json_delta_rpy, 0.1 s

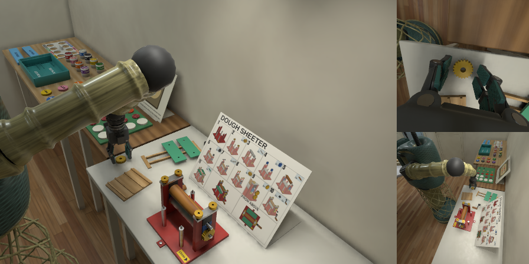R 513 205 31, -1 1 -100, 100 7 -1, 58. Base. Camera 342 -882 913, 36 73 -58, 91 -42 3

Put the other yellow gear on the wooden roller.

{"arm": {"position": {"x": -0.1, "y": -0.1, "z": -2.6}}}
